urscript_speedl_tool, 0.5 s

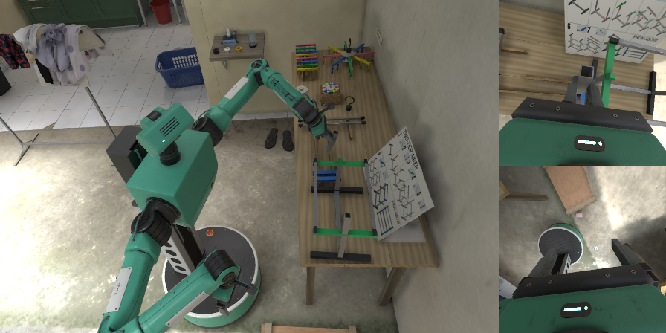R -180 1085 413, 0 100 0, -32 0 -95, 110. L 236 1063 1058, 58 81 -8, -11 -1 -99, 19. Base. Camera 1340, -8 75 66, 99 11 0

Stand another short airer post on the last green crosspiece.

speedl(in_tool([0.000, 0.001, 0.000, 0.00, 0.00, 0.00]), a=5) # right
rq_move(0) # right
speedl(in_tool([0.049, 0.079, -0.066, 0.01, 0.46, 0.02]), a=5) # left
rq_move(254) # left
set_base([0.000, 0.000, 0.000])
